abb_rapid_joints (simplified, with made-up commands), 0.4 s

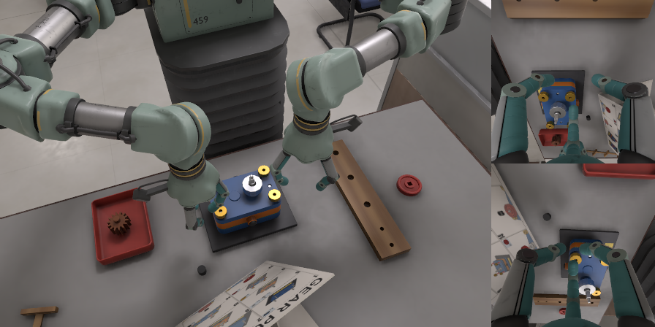R joints 98 35 -103 104 -115 96 66, 492 -163 128, 0 0 -100, -89 46 0, 26, tips 0 -22 146, 18 10 145, -18 10 146. L joints 96 21 -97 98 -117 102 75, 491 53 149, 1 0 -100, 87 50 1, 66, tips 0 41 146, 35 -21 146, -36 -20 146. Torso joints 332. Base. Camera 864 -162 763, -57 15 -80, 31 95 -5
T_ROB_R: MoveAbsJ [98.0,35.1,-103.4,103.6,-114.7,95.5,65.6], v10, fine, tool0;
T_ROB_R: g_MoveTo 25.5;
T_ROB_R: Set_thumb [0.0,-21.6,146.5];
T_ROB_R: Set_index [17.8,9.8,145.3];
T_ROB_R: Set_middle [-17.5,10.3,145.8];
T_ROB_L: MoveAbsJ [96.2,20.8,-96.6,97.9,-117.1,101.7,74.8], v10, fine, tool0;
T_ROB_L: g_MoveTo 65.5;
T_ROB_L: Set_thumb [0.0,40.9,146.3];
T_ROB_L: Set_index [34.8,-21.1,146.2];
T_ROB_L: Set_middle [-35.6,-19.7,146.2];
Set_torso [331.7];
Set_base [0.0,0.0,0.0];

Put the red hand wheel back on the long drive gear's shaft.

T_ROB_R: MoveAbsJ [92.3,32.9,-105.0,86.8,-114.4,90.9,56.1], v300, fine, tool0;
T_ROB_R: g_MoveTo 29.4;
T_ROB_R: Set_thumb [0.0,-22.6,147.0];
T_ROB_R: Set_index [20.0,10.8,146.0];
T_ROB_R: Set_middle [-19.8,11.4,146.5];
T_ROB_L: MoveAbsJ [93.6,38.5,-99.4,101.4,-119.3,98.6,72.4], v400, fine, tool0;
T_ROB_L: g_MoveTo 66.8;
T_ROB_L: Set_thumb [0.0,41.0,146.2];
T_ROB_L: Set_index [35.4,-21.6,146.1];
T_ROB_L: Set_middle [-36.1,-20.1,146.1];
Set_base [0.0,0.1,0.0];
